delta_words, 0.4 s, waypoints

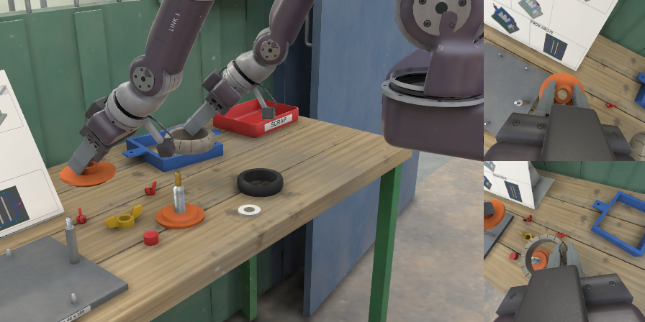R -103 364 1076, -70 71 8, 12 0 99, 14. L -273 363 896, -63 73 27, 38 0 92, 35. Base. Camera 1312, -1 38 92, 100 1 0

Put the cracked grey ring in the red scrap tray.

R right 48 up 13 away 139 cw 16 close 14 L up 1 tipaway 0 close 10 B500500500
